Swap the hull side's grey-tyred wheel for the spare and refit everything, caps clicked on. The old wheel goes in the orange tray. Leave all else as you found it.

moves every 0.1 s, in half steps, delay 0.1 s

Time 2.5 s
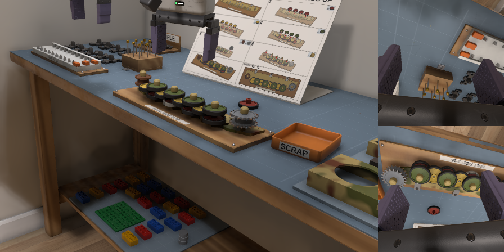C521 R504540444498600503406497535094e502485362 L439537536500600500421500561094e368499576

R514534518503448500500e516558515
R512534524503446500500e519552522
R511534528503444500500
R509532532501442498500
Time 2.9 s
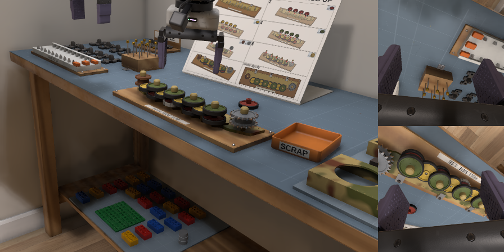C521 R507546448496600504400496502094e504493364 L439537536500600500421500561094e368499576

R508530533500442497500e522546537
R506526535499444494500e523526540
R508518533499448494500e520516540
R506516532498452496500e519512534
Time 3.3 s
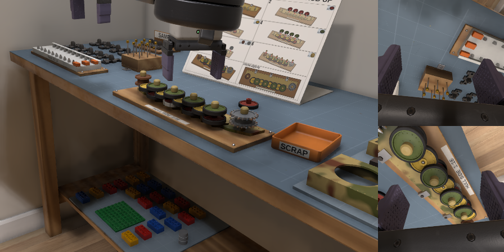C521 R508553456497600502410498457094e509503374 L439537536500600500421500561094e368499576

R504512528496460495500
R503508522498470496500
R502506514498478496500
R502504507500488497500
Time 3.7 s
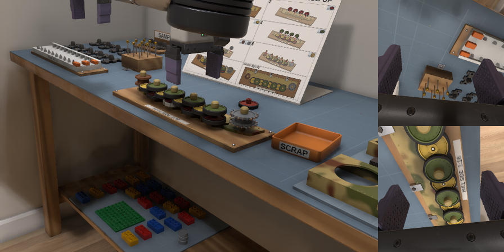C521 R509555461499600500422499438094e512505379 L439537537500600500421500561094e368499576

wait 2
R500500500500500500500
hold
R500504500500500500460
R501524498500500500460
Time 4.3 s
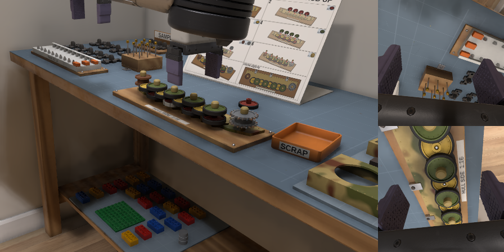C521 R509555461500600500424500435094e512506380 L439537536500600500421500561094e368499576

R501544498500500500460
R501548498e500504503
R500538500500500500460
R500520500500500500460
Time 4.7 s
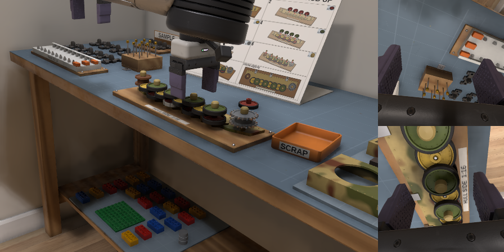C521 R510564461500600500424500435068e512507380 L439537536500600500421500561094e368498576

R500508497500500500460
R501500498
R500498500500500500460
R500500500500500500467
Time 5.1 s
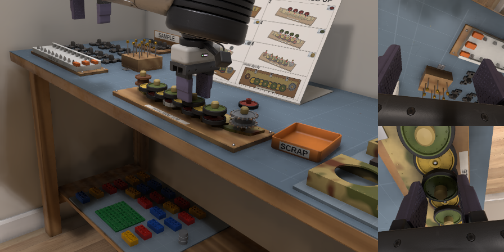C521 R510565461500600500424500435032e512508380 L439537536500600500421500561094e368499576

R500500500
R500500500
hold
hold
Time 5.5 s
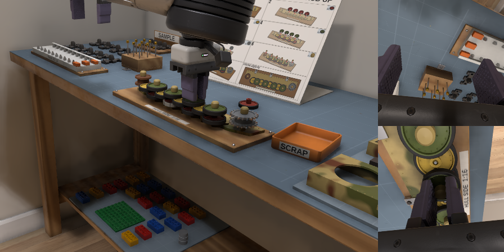C521 R510565461500600500424500435015e512508380 L439537536500600500421500561094e368498576

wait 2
R500476500
R505456504
R526464522
R549490544
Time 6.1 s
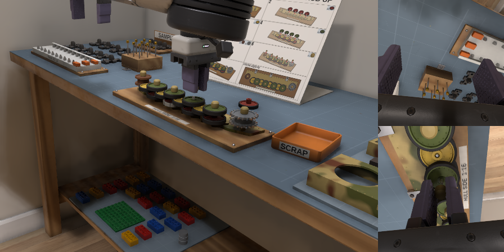C521 R511559462500600500424500435015e512506380 L439537536500600500421500561094e368498576

R564514558
R567528560
R565544556
R562556551
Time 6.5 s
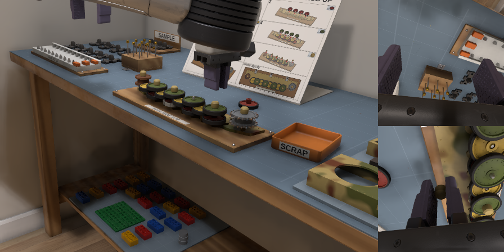C521 R524563473499600500424499435015e515511390 L439537537500600500421500561094e368498576

R549566542
R533568530
R516554512
R506534502500500497513
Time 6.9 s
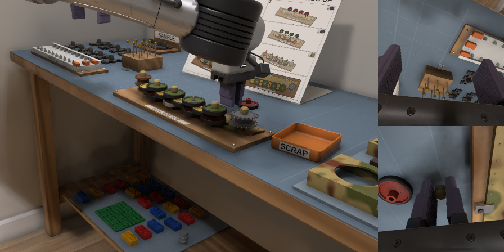C521 R533576481499600500424499435015e516518401 L439537537500600500421500561094e368498576

R501514498
hold
hold
hold
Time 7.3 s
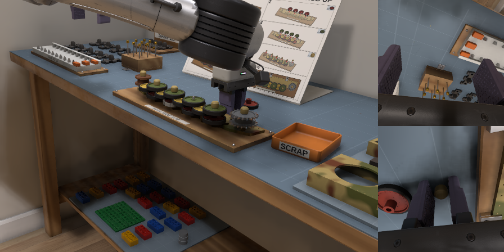C521 R533579481500600500424500435028e516520402 L439537536500600500421500561094e368498576

R500500500
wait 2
R500476500
R496454499
R476440495e504474485
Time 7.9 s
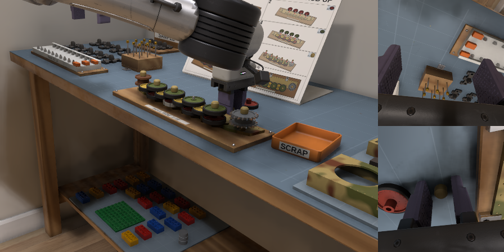C521 R533577481500600500424500435028e516520402 L439537536500600500421500561094e368499576

R453440490e503470480
R429444484
R414450481
R408460479
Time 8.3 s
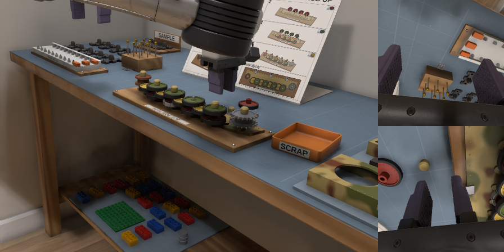C521 R522563479501600500424501435028e517513397 L439537536500600500421500561094e368498576

R407470478
R410490480
R420510483500500503500
R453530490
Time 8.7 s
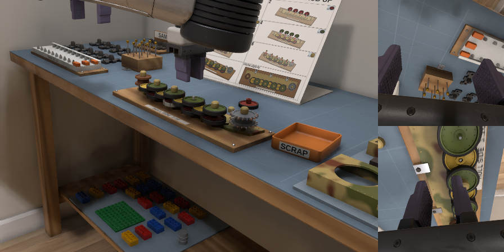C521 R505558475501600500424501435028e516512394 L439537536500600500421500561094e368498576

R482540497
R497528500
hold
hold
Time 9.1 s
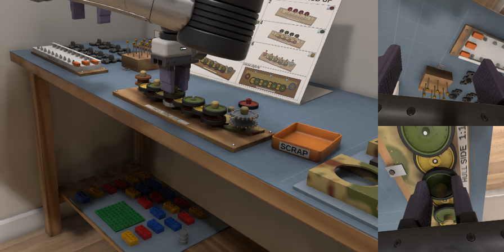C521 R499565474500600500424500435028e516515394 L439537536500600500421500561094e368498576

R501500498500500500480
hold
R500500500
hold
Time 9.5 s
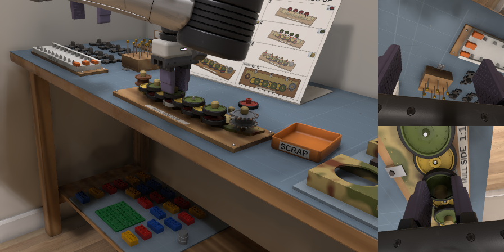C521 R499565473500600500424500435026e516515394 L439537536500600500421500561094e368498576

hold
hold
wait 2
R500476500
R505458504
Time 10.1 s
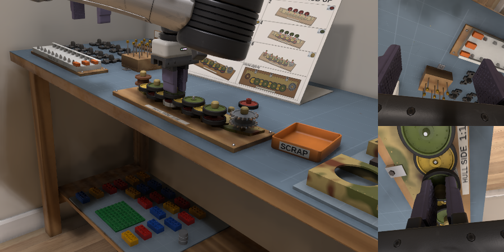C521 R499565474500600500424500435015e516515394 L439537536500600500421500561094e368498576

R530464517
R556490535
R574512545
R578528549
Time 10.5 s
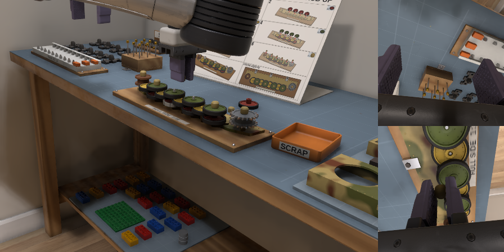C521 R505559477500600500424500435015e516514396 L439537536500600500421500561094e368498576

R576544545e505516544
R569556542
R555568534
R538570523
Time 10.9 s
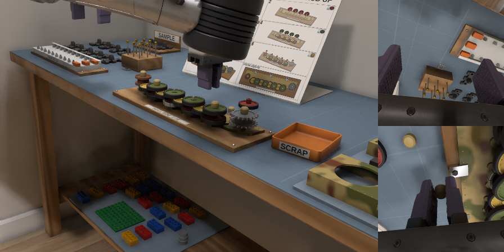C521 R520567486499600500424499435015e517517405 L439537536500600500421500561094e368499576

R520556510
R506534502501500498513
hold
R500504500
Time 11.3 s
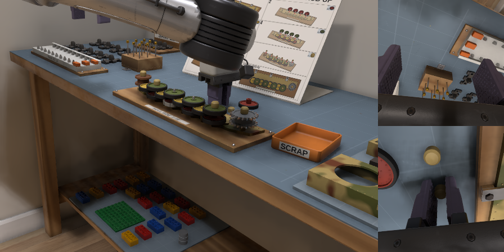C521 R526578490500600500424500435015e517522409 L439537536500600500421500561094e368499576

hold
hold
hold
hold
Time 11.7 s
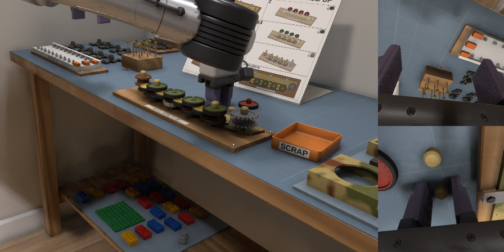C521 R526579490500600500424500435028e517522409 L439537536500600500421500561094e368499576

hold
R500476500
R496454499
R474440498
R446440495
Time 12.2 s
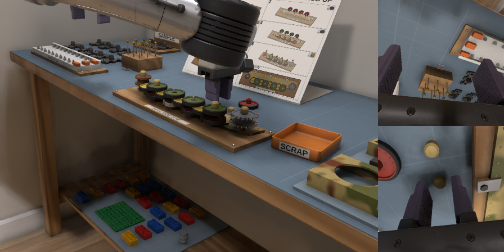C521 R525572489500600500424500435028e517520408 L439537536500600500421500561094e368499576

R420444493
R406450492
R397460490
R397470490e502494511
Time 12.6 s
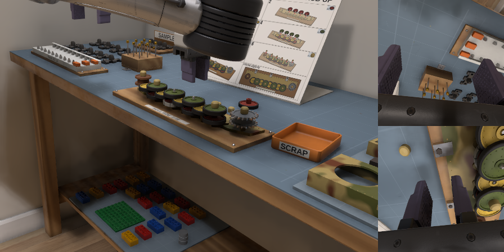C521 R508561488501600501424501435028e518517407 L439537536500600500421500561094e368499576

R402490491
R416510492
R446532495
R480540497499498502500
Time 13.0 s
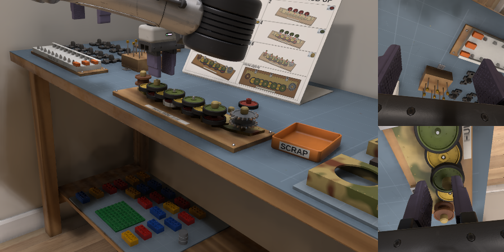C521 R489560486501600501424501435028e518518409 L439537537500600500421500561094e368498576

R497528500
hold
hold
R500500500500500500480
hold
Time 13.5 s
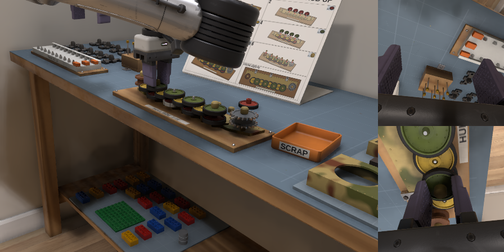C521 R488565486500600500425500434028e517521410 L439537536500600500421500561094e368498576

hold
hold
hold
hold
